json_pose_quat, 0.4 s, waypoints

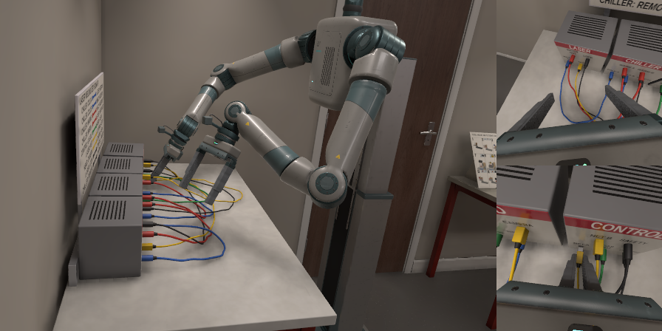R 681 -278 45, 50 -1 -87, -1 -100 0, 15. L 568 215 181, 45 22 -86, 44 -90 0, 128. Base. Camera 720 1260 598, -26 -92 -29, -96 24 11
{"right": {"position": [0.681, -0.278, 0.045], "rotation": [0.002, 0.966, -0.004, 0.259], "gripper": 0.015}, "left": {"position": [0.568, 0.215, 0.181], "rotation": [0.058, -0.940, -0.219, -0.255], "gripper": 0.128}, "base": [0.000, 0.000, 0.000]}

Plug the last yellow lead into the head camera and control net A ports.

{"right": {"position": [0.698, -0.279, 0.046], "rotation": [0.003, 0.966, -0.005, 0.260], "gripper": 0.000}, "base": [0.001, 0.000, -0.001]}
